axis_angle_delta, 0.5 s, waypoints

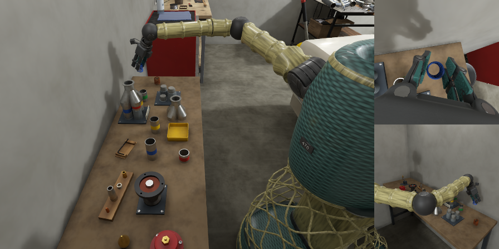R 706 -886 177, 38 -33 -87, -65 -76 1, 38. Camera 688 374 735, -17 -75 -64, -98 22 0

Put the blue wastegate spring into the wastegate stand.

position: -5.6 17.7 0.5; rotation: 0.03 0.06 1.00 11.6; gripper: 2.0
